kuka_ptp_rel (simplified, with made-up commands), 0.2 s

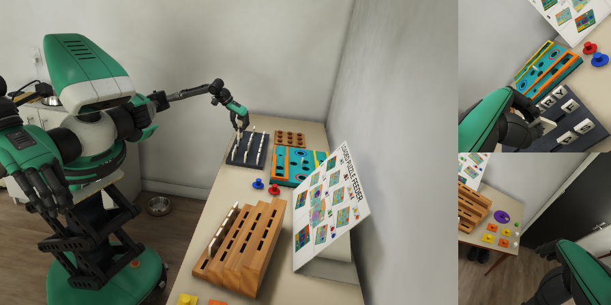R joints 32 114 25 107 112 -86 26, 437 -348 366, 0 0 -100, 100 0 0, 96, tips 15 -12 123, 21 106 124, 4 106 125, -13 107 122, -28 104 102. L joints 126 123 -86 120 76 -74 12, 372 571 154, 3 12 -99, -95 -31 -7, 3, tips 14 -37 124, 23 -55 125, 6 -56 125, -10 -42 56, -22 -42 51. Torso joints 132. Base. Camera 972 -601 755, -42 77 -48, 86 51 7

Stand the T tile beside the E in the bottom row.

L: PTP_REL {A1 0.05, A2 -2.73, A3 -0.95, A4 6.04, A5 -2.56, A6 -1.02, A7 8.21}
L: GRIP(0.0)
